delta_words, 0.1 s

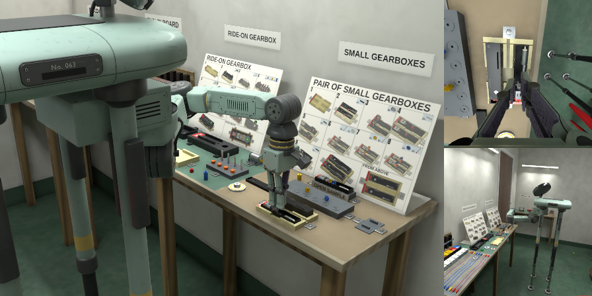R 147 580 1075, 0 100 -4, -73 -3 -68, 10. Base. Camera 628, 0 37 93, 100 1 0

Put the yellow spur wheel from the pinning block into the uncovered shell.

R left 3 up 17 away 3 B500500500
